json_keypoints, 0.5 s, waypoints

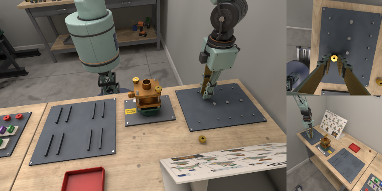R 552 -590 34, 0 0 -100, -4 -100 0, 24. Camera 234 -1087 563, 4 70 -71, 99 -12 -7
{"arm": {"points": [552.2, -589.7, 153.9, 553.2, -567.9, 33.9, 551.3, -612.0, 34.0]}}

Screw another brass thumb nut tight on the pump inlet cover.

{"arm": {"points": [500.6, -588.6, 230.5, 493.7, -572.9, 110.4, 508.0, -605.7, 110.7]}}
